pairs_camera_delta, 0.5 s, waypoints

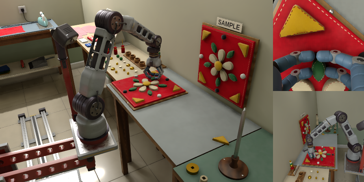R 115 -85 1616, 5 87 49, 90 17 -40, 2, tips 18 -13 127, 18 5 125, -18 19 131, -18 -19 130. Base. Camera 756, -5 -87 -50

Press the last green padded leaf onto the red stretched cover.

position x=+1 y=+8 z=+5 rotation rx=+0.0 ry=+0.0 rz=-0.1 grip=-1 thumb thumb_x=+0 thumb_y=-1 thumb_z=+0 index index_x=+0 index_y=-1 index_z=-1 middle middle_x=+0 middle_y=-15 middle_z=-7 ring ring_x=+0 ring_y=+14 ring_z=-6 | base forward=+0 left=+0 turn_left=+0.0
